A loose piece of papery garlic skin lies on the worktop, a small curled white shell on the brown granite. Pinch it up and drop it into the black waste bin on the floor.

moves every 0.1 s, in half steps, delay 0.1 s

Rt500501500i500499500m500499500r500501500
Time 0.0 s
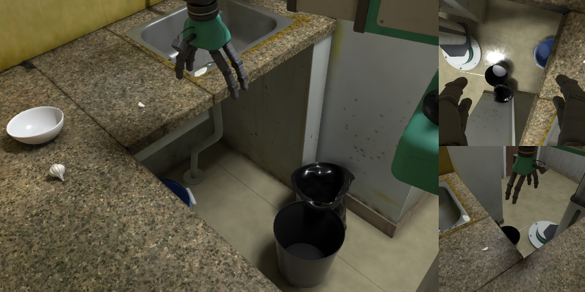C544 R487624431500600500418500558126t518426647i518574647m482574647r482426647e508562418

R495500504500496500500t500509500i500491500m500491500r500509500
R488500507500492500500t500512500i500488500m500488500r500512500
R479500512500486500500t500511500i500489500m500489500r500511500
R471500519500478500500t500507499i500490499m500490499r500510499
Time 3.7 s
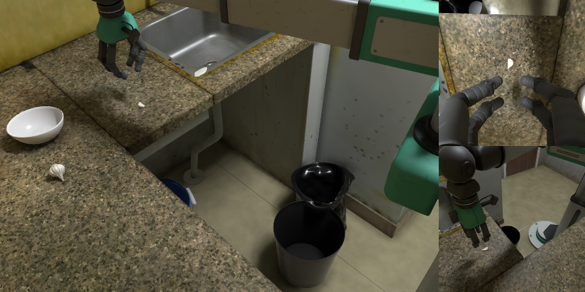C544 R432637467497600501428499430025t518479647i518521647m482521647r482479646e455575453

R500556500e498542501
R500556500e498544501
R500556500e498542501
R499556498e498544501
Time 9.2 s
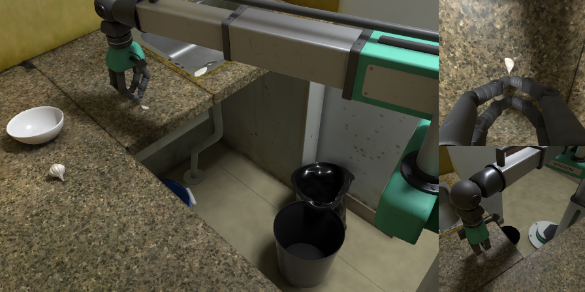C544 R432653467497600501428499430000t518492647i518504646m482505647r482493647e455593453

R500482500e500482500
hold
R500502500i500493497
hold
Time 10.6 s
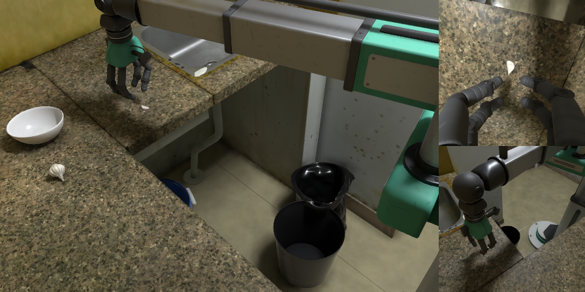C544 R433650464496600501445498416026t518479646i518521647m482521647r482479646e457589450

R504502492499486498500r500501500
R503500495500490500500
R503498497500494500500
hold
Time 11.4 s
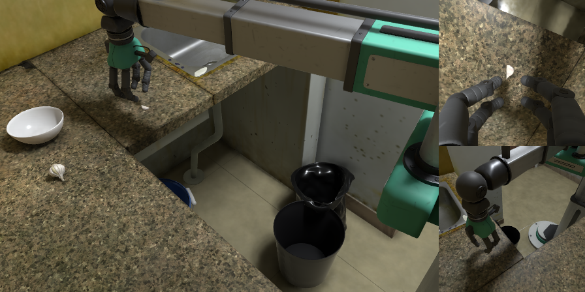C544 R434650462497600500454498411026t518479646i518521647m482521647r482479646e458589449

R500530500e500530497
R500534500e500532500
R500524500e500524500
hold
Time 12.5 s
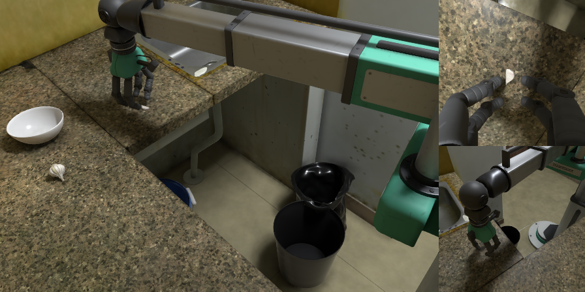C544 R434657462497600500454498411026t518479646i518521647m482521647r482479646e458595449

R498506501
R498506501
R500508500
R502508499
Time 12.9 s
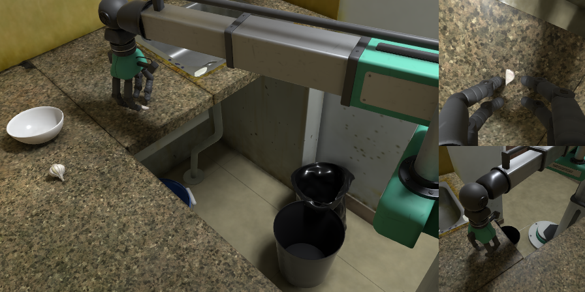C544 R434658462497600500454498411026t518479646i518521647m482521647r482479646e457596449

R500510500
R500510500
R500508500
R500508500
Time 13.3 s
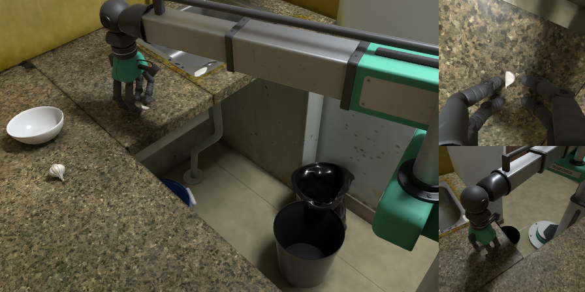C544 R434660462497600500454498411026t518479646i518521647m482521647r482479646e457598449

R500508500
R500500500e500498500
hold
hold
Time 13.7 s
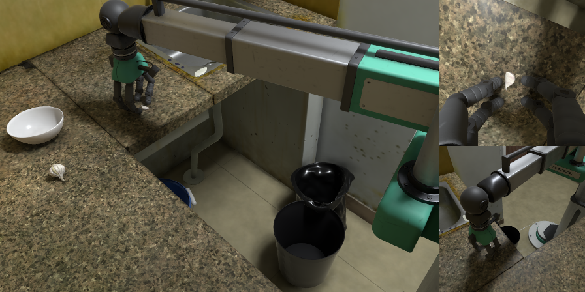C544 R434660462498600500454499411026t518479646i518521646m482521647r482479646e457599449

Rt501500501
hold
Rt500503501i500496500m500496500r500504500
Rt500504500i500495500m500495500
Rt500505500i500495500m500495500r500504500
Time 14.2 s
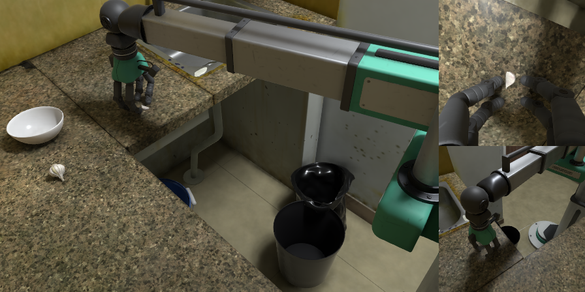C544 R434660462497600500454499411023t518480647i518520647m482520647r482481646e457599449

Rt500505500i500495500m500495500r500504500
Rt500505500i500495500m500495500r500504500
Rt500506500i500495500m500495500r500504500
Ri500495500m500495500r500504500
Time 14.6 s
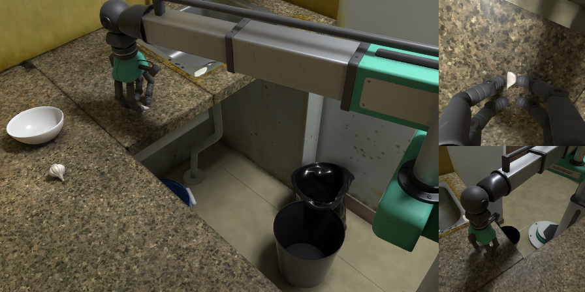C544 R435660463498600500454499411015t518482647i518514647m482514647r482486646e457599449

Rt500507499i500495500m500495500r500504500
Rt500507499i500495500m500494500r500505500
Rt500507499i500495500m500494500r500505500
Rt500506500i500495500r500505500
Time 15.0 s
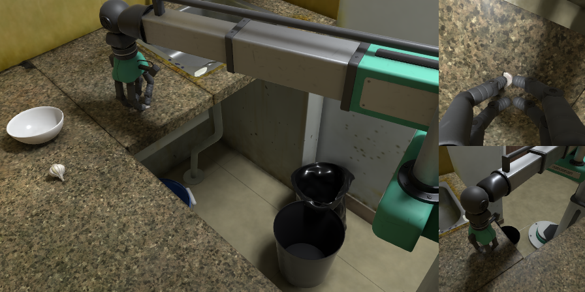C544 R434660462498600500454499411004t518487647i518508647m482507647r482491647e457599449

Rt500505500i500499500r500505500
Rt500506500
Rt500507499
Rt500505499i500498499m500497499r500502499
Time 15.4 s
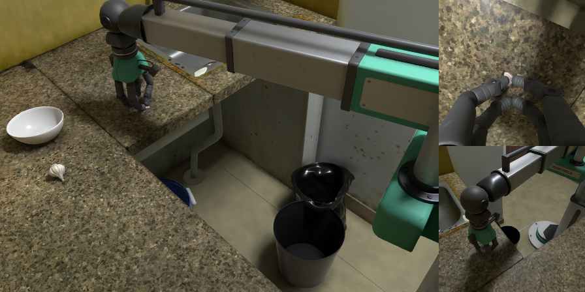C544 R435660463498600500454499411001t518490647i518508647m482506648r482493647e457599450

Rt500505498i500492497m500492497r500507497
Rt500506497i500490496m500489495r500510496
Rt500507497i500490496
hold
Ri500492497
hold
R497500497
R497490497e503490497
R497474497e502474499
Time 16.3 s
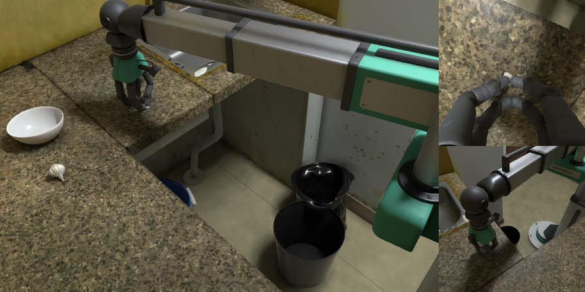C544 R434660462498600500454499411000t518490647i518506646m482506647r482494647e457599449

R500460500e503462500
R500456500e501458502
R500464500e500464500
R500480500e500480500
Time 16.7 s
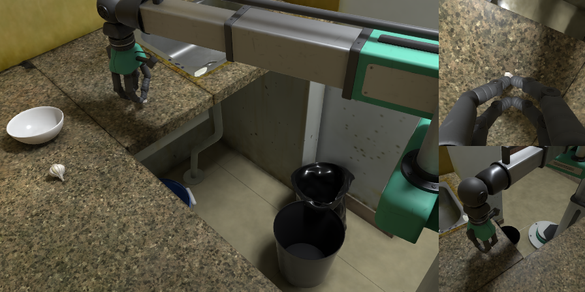C544 R434652462497600500454498411000t518492647i518506647m482506647r482494647e457589449

hold
hold
hold
hold
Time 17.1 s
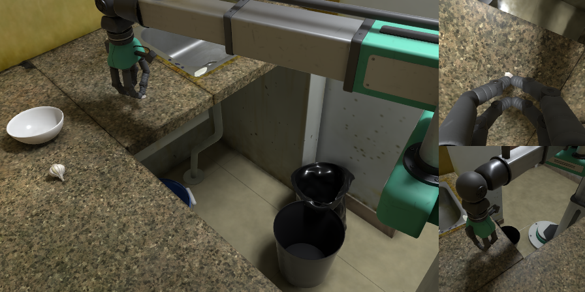C544 R434650462497600500454498411000t518492647i518506647m482506647r482494647e457589449

R516500500
R534500497
R556498498
R570500496
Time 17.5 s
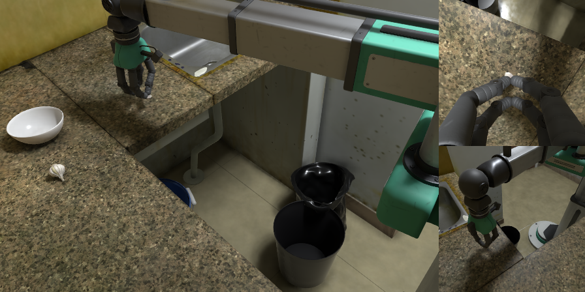C544 R439650462497600500454498411000t518492647i518506647m482506647r482494647e461589449

R590500495
R603500495
R608498496
R607500494
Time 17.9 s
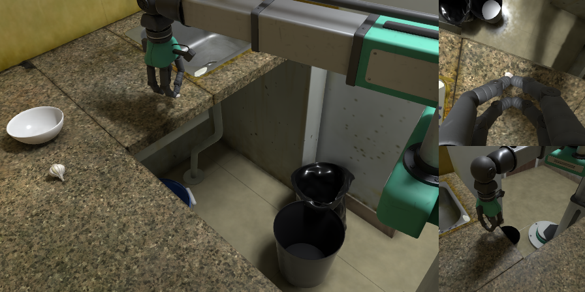C544 R463650461497600500454498411000t518492647i518506647m482506647r482494647e485589446

R608500496
R608500496
R607500494
R607500494
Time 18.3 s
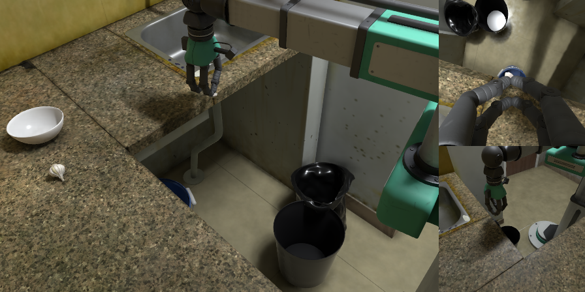C544 R484650460497600500454498411000t518492647i518506647m482506647r482494647e503589444

R607500494
R608500496
R608500496
R608500496
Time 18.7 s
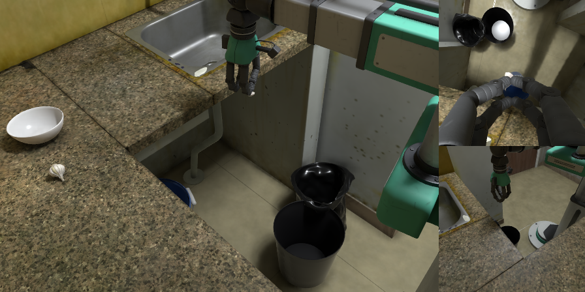C544 R511650458496600500454498411000t518492647i518506647m482506647r482494647e531589441

R607500494
R607500494
R608500496
R605500495
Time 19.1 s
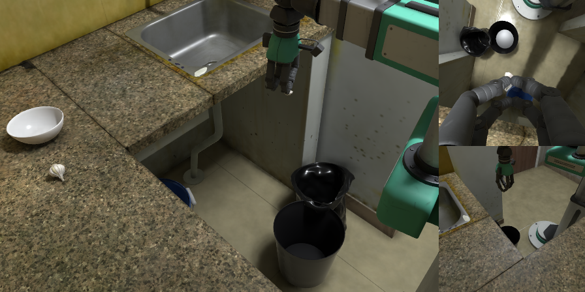C544 R532650457496600500454498411000t518492647i518506647m482506647r482494647e547589438

R593500496i500492496
R578500497
R558500498
R540500498
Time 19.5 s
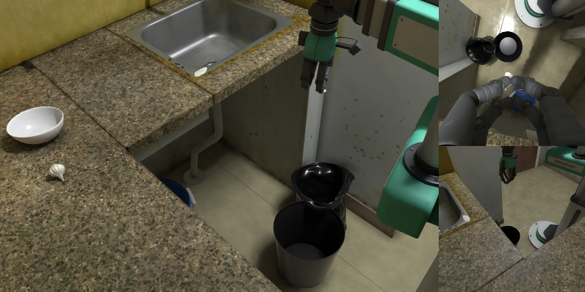C544 R552650456496600500454498411000t518492647i518506647m482506647r482494647e568589435

R520500499
R507500499
hold
hold
hold
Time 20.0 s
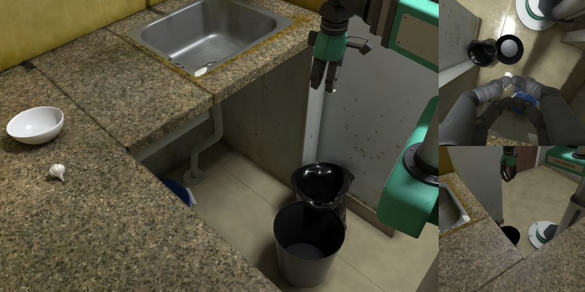C544 R555650456497600500454498411000t518492647i518506647m482506647r482494647e570589435

R500502500
R500508500e500508500
R500516500e500516500
R500524500e500524500
R500530500e500530500
